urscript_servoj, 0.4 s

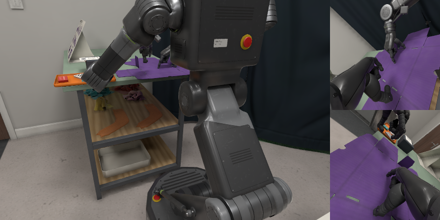R joints 67 21 -61 62 90 -71 -56, 564 -57 833, 1 1 -100, 6 100 1, 72, tips 14 -14 122, 15 104 124, 6 44 74, -10 40 66, -21 39 59. L joints 34 35 -34 123 36 -69 17, 475 99 903, 26 -14 -96, -78 55 -29, 29, tips 16 -16 107, 16 -78 108, 6 -43 74, -10 -40 66, -21 -39 60. Torso joints 267. Base. Camera -611 444 1148, 83 -35 -44, -38 -93 2
servoj([1.1769, 0.3582, -1.0734, 1.0847, 1.5742, -1.2407, -0.9846]) # right
rq_move(63) # right
set_thumb([0.014, -0.014, 0.122]) # right
set_index([0.015, 0.104, 0.124]) # right
set_middle([0.006, 0.044, 0.074]) # right
set_ring([-0.010, 0.040, 0.066]) # right
set_little([-0.021, 0.039, 0.059]) # right
servoj([0.5944, 0.6075, -0.5936, 2.1445, 0.6236, -1.2088, 0.2927]) # left
rq_move(177) # left
set_thumb([0.016, -0.016, 0.107]) # left
set_index([0.016, -0.078, 0.108]) # left
set_middle([0.006, -0.043, 0.074]) # left
set_ring([-0.010, -0.040, 0.066]) # left
set_little([-0.021, -0.039, 0.060]) # left
set_torso([0.267])
set_base([0.000, 0.000, 0.0000])

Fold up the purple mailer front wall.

servoj([1.1656, 0.3559, -1.0796, 1.0729, 1.5697, -1.2368, -0.9967]) # right
rq_move(101) # right
set_thumb([0.013, -0.008, 0.123]) # right
set_index([0.016, 0.091, 0.127]) # right
set_ring([-0.010, 0.041, 0.067]) # right
set_little([-0.021, 0.039, 0.060]) # right
servoj([0.3914, 0.4087, -0.7998, 2.3018, 0.0715, -1.4055, 0.5883]) # left
set_thumb([0.016, -0.017, 0.106]) # left
set_little([-0.021, -0.039, 0.059]) # left
set_base([0.000, 0.000, 0.0004])
